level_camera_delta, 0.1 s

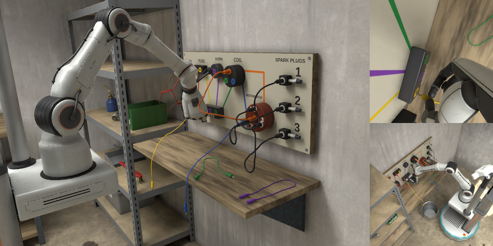R 38 385 1621, -7 44 90, 30 87 -40, 0, tips 26 52 155, 28 77 158, 10 64 88, -14 62 78, -32 60 71. Base. Camera 1315, -2 26 97, 100 7 0

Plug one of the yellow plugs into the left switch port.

R502500501t502513493i501487492m500500500r500500500l501499501 B500500500
